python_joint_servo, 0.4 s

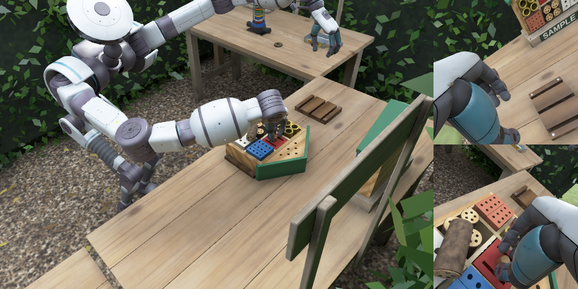R joints 126 19 -76 59 112 -78 -51, 905 24 101, -2 1 -100, 0 100 1, 19, tips 22 38 153, 30 77 155, 5 77 155. L joints 153 51 -107 62 108 -64 -9, 941 471 244, 0 0 -100, -95 30 0, 51, tips 21 -23 153, 30 -94 155, 6 -94 154. Torso joints 253. Camera 1230 -882 940, -40 62 -68, 87 49 -7
right.servo_j([2.206, 0.334, -1.321, 1.022, 1.947, -1.364, -0.894])
right.gripper.move(0.019)
right.move_thumb(0.022, 0.038, 0.153)
right.move_index(0.030, 0.077, 0.155)
right.move_middle(0.005, 0.077, 0.155)
left.servo_j([2.678, 0.892, -1.861, 1.078, 1.878, -1.119, -0.154])
left.gripper.move(0.051)
left.move_thumb(0.021, -0.023, 0.153)
left.move_index(0.030, -0.094, 0.155)
left.move_middle(0.006, -0.094, 0.154)
torso.move(0.253)

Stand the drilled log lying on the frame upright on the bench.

right.servo_j([2.257, 0.434, -1.344, 1.205, 1.911, -1.284, -0.635])
right.gripper.move(0.037)
right.move_thumb(0.022, 0.028, 0.153)
right.move_index(0.030, 0.087, 0.155)
right.move_middle(0.006, 0.087, 0.155)
left.move_thumb(0.021, -0.022, 0.153)
